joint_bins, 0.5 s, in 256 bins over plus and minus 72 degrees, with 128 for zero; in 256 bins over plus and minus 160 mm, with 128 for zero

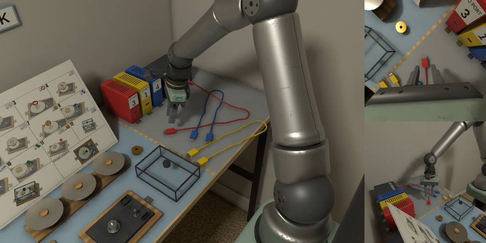R joints 35 27 18 108 5 42 -74, 525 -138 71, 13 16 -98, 77 -63 0, 30. Torso joints 438. Base. Camera -43 452 725, 51 -58 -64, -78 -63 -5

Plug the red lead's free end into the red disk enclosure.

128 129 128 130 128 125 127 69 128 128 128 128
